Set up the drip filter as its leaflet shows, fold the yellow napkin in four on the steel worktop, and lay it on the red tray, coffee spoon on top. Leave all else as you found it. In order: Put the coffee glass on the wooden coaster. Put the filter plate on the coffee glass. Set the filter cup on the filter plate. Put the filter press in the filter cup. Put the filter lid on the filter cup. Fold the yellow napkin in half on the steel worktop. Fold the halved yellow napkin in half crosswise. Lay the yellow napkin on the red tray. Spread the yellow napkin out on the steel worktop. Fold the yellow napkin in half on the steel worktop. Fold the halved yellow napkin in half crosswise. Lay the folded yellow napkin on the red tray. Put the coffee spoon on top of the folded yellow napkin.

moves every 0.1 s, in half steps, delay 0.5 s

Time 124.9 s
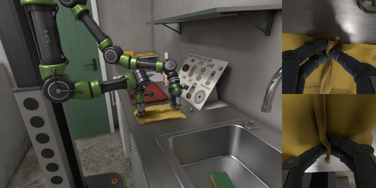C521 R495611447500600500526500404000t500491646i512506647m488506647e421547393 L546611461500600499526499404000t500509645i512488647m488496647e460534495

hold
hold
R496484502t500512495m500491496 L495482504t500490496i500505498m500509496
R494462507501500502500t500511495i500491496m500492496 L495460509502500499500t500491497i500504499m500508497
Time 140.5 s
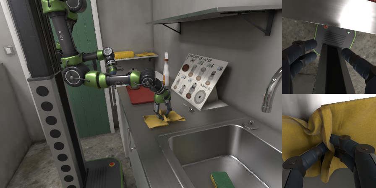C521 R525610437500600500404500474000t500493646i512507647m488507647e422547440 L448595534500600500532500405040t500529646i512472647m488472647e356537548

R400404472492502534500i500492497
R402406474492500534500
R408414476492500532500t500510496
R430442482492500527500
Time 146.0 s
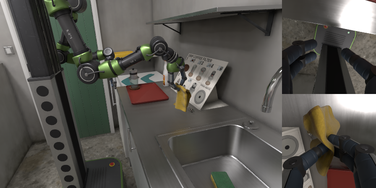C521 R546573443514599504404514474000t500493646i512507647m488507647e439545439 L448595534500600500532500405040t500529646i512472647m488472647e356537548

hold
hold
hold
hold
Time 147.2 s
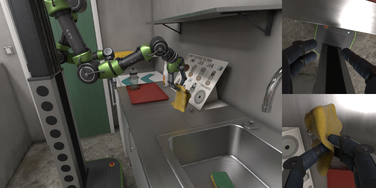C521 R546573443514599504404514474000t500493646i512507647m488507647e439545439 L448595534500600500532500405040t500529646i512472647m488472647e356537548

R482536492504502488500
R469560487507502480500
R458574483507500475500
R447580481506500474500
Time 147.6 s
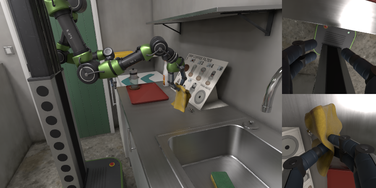C521 R546573443514599504404514474000t500493646i512507647m488507647e439545439 L448595534500600500532500405040t500529646i512472647m488472647e356537548

R437578479506500478500
R429572480
R422564480500500496500
R418560480498500505500
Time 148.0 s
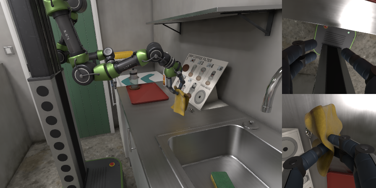C521 R543581442522597506406523475000t500493646i512507647m488507647e429547439 L448595534500600500532500405040t500529646i512472647m488472647e356537548

R415556479496500510500
R415552477496500517500
R415548477494500522500
R415544477492500527500
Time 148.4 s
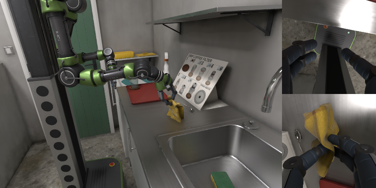C521 R534592439531595509409532475000t500493646i512507647m488507647e416548440 L448595534500600500532500405040t500529646i512472647m488472647e356537548

R415542477492500532500
R424532480493500529500
R437524485494500522500
R461512490
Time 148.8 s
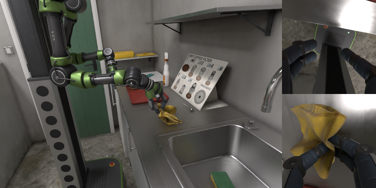C521 R518602435524597507406525475000t500493646i512507647m488507647e404547442 L448595534500600500532500405040t500529646i512472647m488472647e356537548

R479506496499500507500
hold
hold
hold
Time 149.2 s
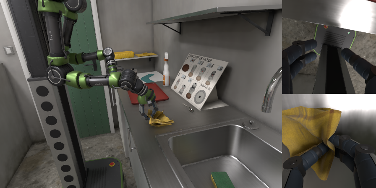C521 R505608431508600502404509474000t500493646i512507647m488507647e400546444 L448595534500600500532500405040t500529646i512472647m488472647e356537548

hold
Rt500507496i500495497m500494497
Rt500496499i500505499m500504499
Rt500484500i500516500m500515500
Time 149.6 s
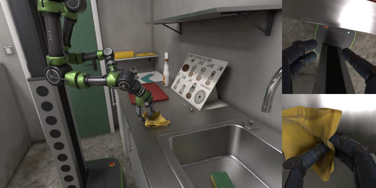C521 R503609431506600502404506474000t500493646i512507647m488507647e399546444 L448595534500600500532500405040t500529646i512472647m488472647e356537548

Rt500480500i500519500m500519500
hold
hold
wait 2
R499492498
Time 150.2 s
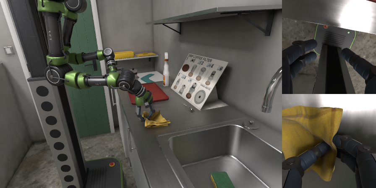C521 R503609431505600502404506474004t500489645i512511646m488510646e399546444 L448595534500600500532500405040t500529646i512472647m488472647e356537548

R500478500
R500464500
R504452500499500503500
R506450500498500505500
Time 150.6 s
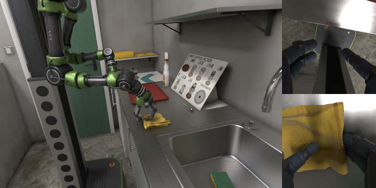C521 R503609431505600502404506474036t500473645i512526647m488526647e399546444 L448595534500600500532500405040t500529646i512472647m488472647e356537548

R511452500497500508500
R511464500497502508500
hold
R502490499500500504500
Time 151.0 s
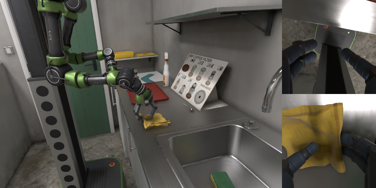C521 R503605430505600502404506474036t500473645i512526647m488526647e399546444 L448595534500600500532500405040t500529646i512472647m488472647e356537548

hold
hold
hold
R492512501499496498500t500497500i500503500m500503500
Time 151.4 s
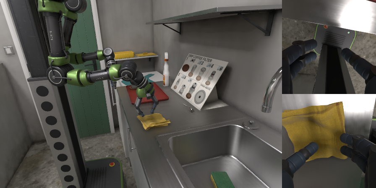C521 R505598430502600500403502474036t500473645i512526647m488526647e402546443 L448595534500600500532500405040t500529646i512472647m488472647e356537548

R486526502501492497500
R477542503500488496500
R474550504500486496500
R476550504501488497500
R483544501501492497500
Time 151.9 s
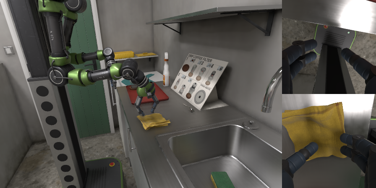C521 R505598430500600500403500474036t500473645i512526647m488526647e403547443 L448595534500600500532500405040t500529646i512472647m488472647e356537548

R489538500
R494532500500498500500
R498522501
hold
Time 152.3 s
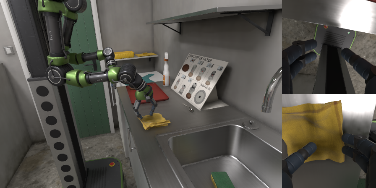C521 R502603431502600500405502469042t500470645i512529647m488529647e400546444 L448595534500600500532500405040t500529646i512472647m488472647e356537548

hold
hold
R500504500t500503500i500496500m500496500
R500506500499500503500t500504500i500495500m500495500
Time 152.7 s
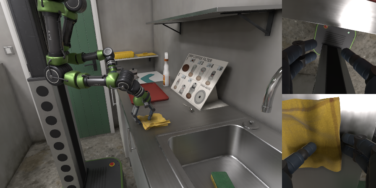C521 R500610431503600501406503465042t500470645i512529647m488529647e398546444 L448595534500600500532500405040t500529646i512472647m488472647e356537548

Rt500504500
Rt500504500i500495500m500495500
Rt500504500i500495500m500495500
Rm500495500
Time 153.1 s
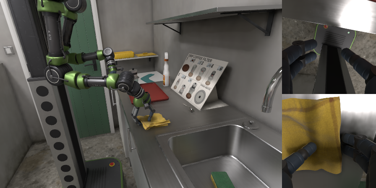C521 R500611431502600501406502465042t500470645i512529646m488529646e399546444 L448595534500600500532500405040t500529646i512472647m488472647e356537548

Rt500504500i500495500m500495500
Ri500495500m500495500
Rt500504500m500495500
Rt500503501i500495500m500495500
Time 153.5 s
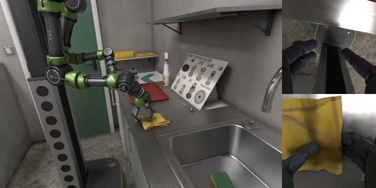C521 R500611431502600500406502465032t500475645i512523646m488524646e399546444 L448595534500600500532500405040t500529646i512472647m488472647e356537548

Rt500503501i500495500m500495500
Rt500503501i500495500m500495500
Rt500504500i500495500m500495500
Rt500505500i500495500m500495500
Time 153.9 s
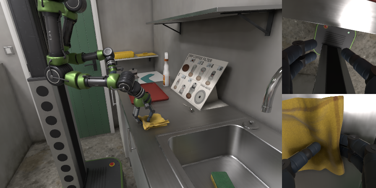C521 R500611431502600500406502465023t500478645i512518646m488519646e399546444 L448595534500600500532500405040t500529646i512472647m488472647e356537548

Rt500505500i500495500m500495500
Rt500499500i500494500m500495500
Rt500499500i500494500m500494500
Ri500493499m500494499
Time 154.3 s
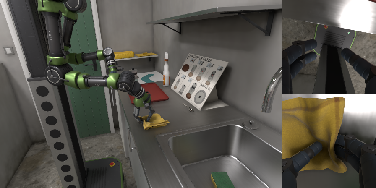C521 R500611431502600500406502465015t500481645i512513647m488513647e399546444 L448595534500600500532500405040t500529646i512472647m488472647e356537548

Ri500493499m500493499
R498506501i500493499m500494499
Ri500494499m500494499
Rt500502500i500497499m500498499
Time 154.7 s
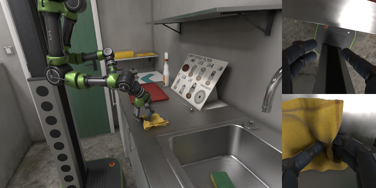C521 R500611431502600500406502465011t500482645i512510647m488510647e399546444 L448595534500600500532500405040t500529646i512472647m488472647e356537548

Rt500508498i500494497m500495497
Rt500513496i500491496m500492496
Rt500513495i500491495m500491496
hold
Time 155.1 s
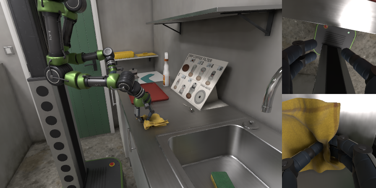C521 R500611431502600500406502465005t500482645i512504647m488504647e399546444 L448595534500600500532500405040t500529646i512472647m488472647e356537548

hold
hold
hold
R498500501t500510496i500492496
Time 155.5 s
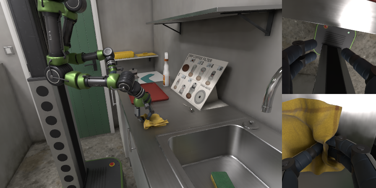C521 R500611431502600500406502465000t500485644i512501646m488501645e399546444 L448595534500600500532500405040t500529646i512472647m488472647e356537548

R498496501499500503500t500509497m500493497
R498492501i500493497
R498486501t500508497
R500476500m500494497
R503468501
R508456503
R513448505i500494497
R516444506t500507497
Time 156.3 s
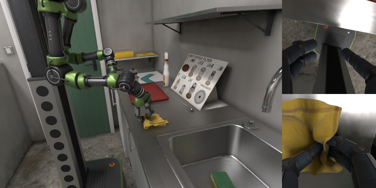C521 R500611431501600500406501465000t500486644i512501646m488501646e399546444 L448595534500600500532500405040t500529646i512472647m488472647e356537548

R518446508
R513460505
hold
Rt500507498m500495498
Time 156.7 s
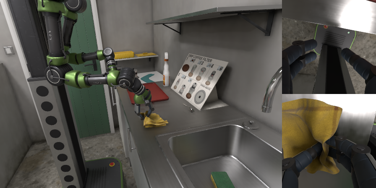C521 R500606431501600500406501465000t500486644i512501646m488501646e399546444 L448595534500600500532500405040t500529646i512472647m488472647e356537548

hold
hold
hold
hold
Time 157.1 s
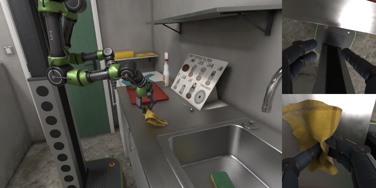C521 R503597432501600500406500465000t500486644i512501646m488501645e402547443 L448595534500600500532500405040t500529646i512472647m488472647e356537548

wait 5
R505484502500498500500
R514464507500496500500
R526438511500492500500
R535418516500488500500
R542408528500484500500
R543408545500480500500
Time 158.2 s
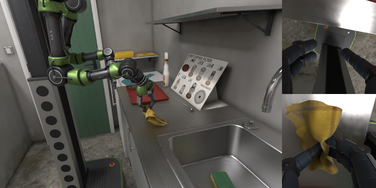C521 R503597432501600500406500465000t500486644i512501646m488501646e402547443 L448595534500600500532500405040t500529646i512472647m488472647e356537548

R540422570500466500500
R536438591500452500500
R532456612501440502500
R527470627503434501500
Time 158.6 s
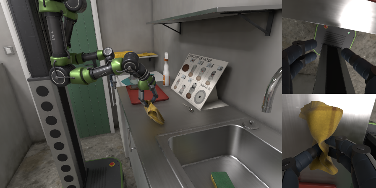C521 R507589434501600500408500462000t500486644i512501646m488501646e407547442 L448595534500600500532500405040t500529646i512472647m488472647e356537548

R525478637503432501500
R520484641502432499500
R515486641502434499500
R511490641502436499500
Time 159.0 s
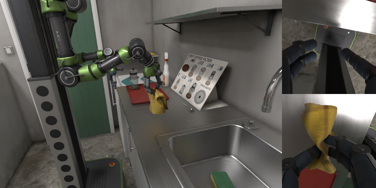C521 R515575446501600499418500443000t500486644i512501646m488501646e420547440 L448595534500600500532500405040t500529646i512472647m488472647e356537548

R504492639504446500500
R499494637506458500500
R493496633508468499500
R488498633510474498500
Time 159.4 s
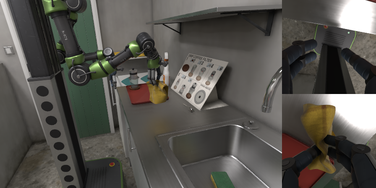C521 R519571465500600500441500419000t500486644i512501646m488501646e428547442 L448595534500600500532500405040t500529646i512472647m488472647e356537548

R484502632510476498500
R481502631511476500500
R480504630511476500500
R480504630510476498500
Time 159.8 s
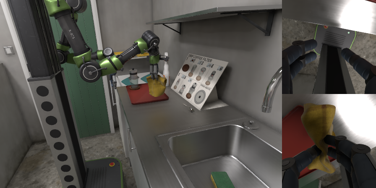C521 R520570491500600501472501404000t500486644i512501646m488501646e439544448 L448595534500600500532500405040t500529646i512472647m488472647e356537548

R478506630508476499500
R478506628508476499500
R479504621508478499500
R482502612508480499500
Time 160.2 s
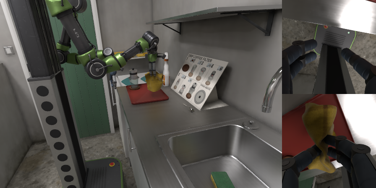C521 R518571513500600506486506401000t500486644i512501646m488501646e443542455 L448595534500600500532500405040t500529646i512472647m488472647e356537548

R483502589508484499500
R486502566506488500500
R492500538
R496498517
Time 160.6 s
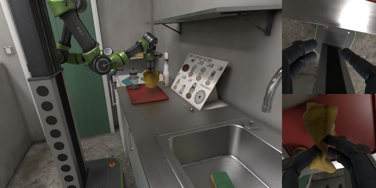C521 R515572532499600510498510400000t500486644i512501646m488501646e447540461 L448595534500600500532500405040t500529646i512472647m488472647e356537548

hold
hold
hold
hold
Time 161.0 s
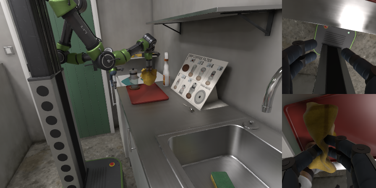C521 R513573549499599513509514401000t500486644i512501646m488501646e450536470 L448595534500600500532500405040t500529646i512472647m488472647e356537548

hold
R498498496
hold
hold
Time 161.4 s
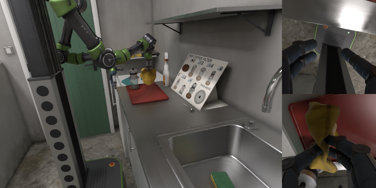C521 R513572551499599514509514401000t500486644i512501646m488501646e451536470 L448595534500600500532500405040t500529646i512472647m488472647e356537548

hold
R498516490506500500500
R499534481513500501500
R500556470522500502500
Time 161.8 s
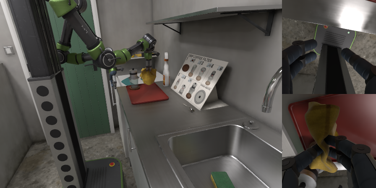C521 R513572550499599514509514401000t500486644i512501646m488501646e450536470 L448595534500600500532500405040t500529646i512472647m488472647e356537548

R500570459527500502500
R502576447527500502500
R504574438522500502500
R506568430512500502500
R506564426503500501500
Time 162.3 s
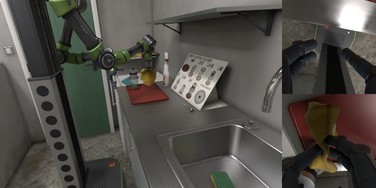C521 R513576549498598518509518402000t500486644i512501646m488501646e449538466 L448595534500600500532500405040t500529646i512472647m488472647e356537548

R506560426493500499500
R505558424488500498500m500494497
R504554422481500497500
R506550420477500497500
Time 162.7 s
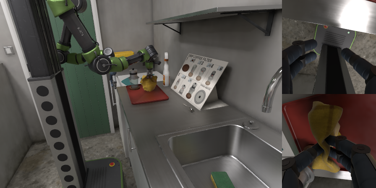C521 R513586542497595531509531405000t500486644i512501646m488501646e445541460 L448595534500600500532500405040t500529646i512472647m488472647e356537548

R505546418471500497500
R506542420469500498500
R505532429471500499500
R504522442478500498500
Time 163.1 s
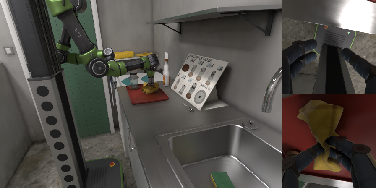C521 R515597530497595530509530405000t500486644i512501646m488501646e442542455 L448595534500600500532500405040t500529646i512472647m488472647e356537548

R502510462
R500504480493500499500
hold
hold
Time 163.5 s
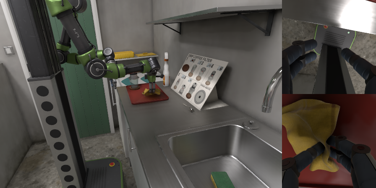C521 R516606515499599514510514401000t500486644i512501646m488501646e441543452 L448595534500600500532500405040t500529646i512472647m488472647e356537548

hold
hold
hold
hold
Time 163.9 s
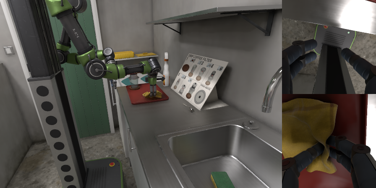C521 R517608509499600506510506401000t500486644i512501646m488501646e441543452 L448595534500600500532500405040t500529646i512472647m488472647e356537548

R498498501
hold
hold
Rt500505498i500496498m500497498
Rt500498499i500508500m500508500
Rt500490501i500521501m500521501
Rt500487502i500524501m500524502
Rm500519501
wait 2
